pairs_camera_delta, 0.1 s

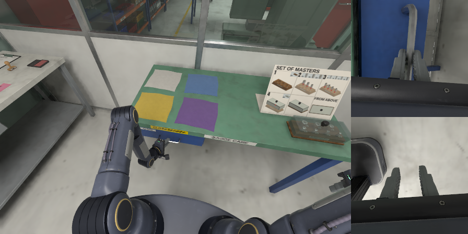R 602 266 538, 0 64 77, 98 14 -11, 31. L -51 161 983, 49 -34 80, -8 90 43, 12. Base. Head 10 50. Camera 1586, 0 -64 -77

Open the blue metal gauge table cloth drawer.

R: position x=+0 y=+0 z=+0 rotation rx=+0.0 ry=+0.1 rz=-0.1 | L: position x=+0 y=+2 z=-2 rotation rx=+0.0 ry=+0.1 rz=-0.2 grip=-12 | base forward=+0 left=+0 turn_left=+0.0
